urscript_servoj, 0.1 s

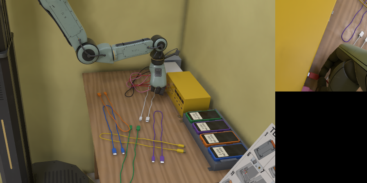R joints -4 20 79 -6 -99 106, 629 44 34, 15 51 -85, -18 -83 -53, 0, tips 21 46 129, 25 64 131, 8 52 84, -13 49 74. Torso joints 730. Base. Camera 158 -1333 830, 22 84 -49, 97 -22 5
servoj([-0.0656, 0.3517, 1.3796, -0.0972, -1.7223, 1.8548])
rq_move(255)
set_thumb([0.021, 0.046, 0.129])
set_index([0.025, 0.064, 0.131])
set_middle([0.008, 0.052, 0.084])
set_ring([-0.013, 0.049, 0.074])
set_torso([0.730])
set_base([0.000, 0.000, 0.0000])

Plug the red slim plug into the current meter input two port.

servoj([-0.0594, 0.3590, 1.3682, -0.0838, -1.7249, 1.8500])
set_thumb([0.023, 0.050, 0.127])
set_index([0.025, 0.061, 0.129])
set_base([0.000, 0.000, -0.0005])
